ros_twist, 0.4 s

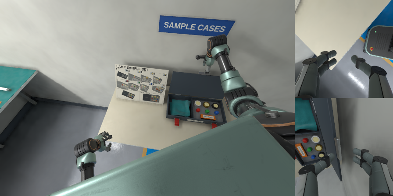R 554 -615 322, 16 -31 -94, 84 -46 29, 44, tips 0 -32 145, 12 30 146, -12 30 147. L 372 153 102, 29 -22 -93, -95 -13 -27, 36, tips 0 27 145, 12 -26 147, -12 -26 147. Base. Head -20 57. Camera 122 -26 887, 51 -18 -84, -34 -94 0

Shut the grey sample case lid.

right_twist: {linear: {x: -0.003, y: 0.000, z: 0.001}, angular: {x: 0.00, y: 0.00, z: 0.00}}
right_gripper: {position: 0.045}
right_thumb: {thumb_x: 0.000, thumb_y: 0.000, thumb_z: 0.000}
right_index: {index_x: 0.000, index_y: 0.000, index_z: 0.000}
right_middle: {middle_x: 0.000, middle_y: 0.000, middle_z: 0.000}
left_twist: {linear: {x: -0.003, y: 0.000, z: 0.001}, angular: {x: 0.00, y: 0.00, z: 0.00}}
left_gripper: {position: 0.036}
left_thumb: {thumb_x: 0.000, thumb_y: 0.000, thumb_z: 0.000}
left_index: {index_x: 0.000, index_y: 0.000, index_z: 0.000}
left_middle: {middle_x: 0.000, middle_y: 0.000, middle_z: 0.000}
cmd_vel: {linear: {x: 0.000, y: 0.000}, angular: {z: 0.000}}
head: {pan: 0.00, tilt: 0.00}
